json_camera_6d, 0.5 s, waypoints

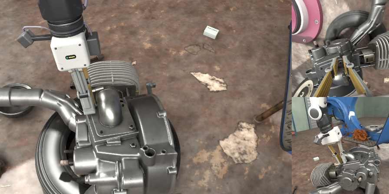R -128 13 667, 9 77 63, -14 -62 77, 18. Camera 871, 10 -60 -79
{"arm": {"position": [-0.128, 0.013, 0.667], "rotation": [-0.985, 0.161, -0.055, -0.143, -0.616, 0.775], "gripper": 0.018}}

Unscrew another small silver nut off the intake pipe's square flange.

{"arm": {"position": [-0.127, 0.008, 0.672], "rotation": [-0.850, -0.268, 0.453, 0.525, -0.488, 0.697], "gripper": 0.007}}
